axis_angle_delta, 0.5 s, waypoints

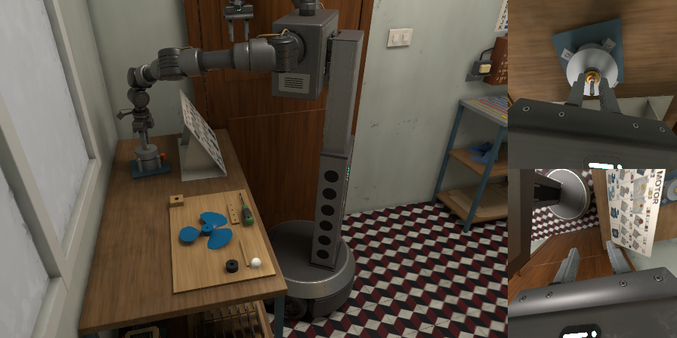R 312 46 533, 0 0 -100, 82 58 0, 48. L 660 300 126, 3 1 -100, 27 -96 0, 24. Base. Camera -280 1459 842, 30 -80 -52, -94 -35 -2

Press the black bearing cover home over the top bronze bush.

right position: -0.1 0.0 0.0; rotation: 0.64 0.21 -0.74 0.5
left position: -4.4 3.4 6.2; rotation: 0.04 -0.95 0.29 0.1; gripper: 5.4
base: 0.0 0.0 0.0
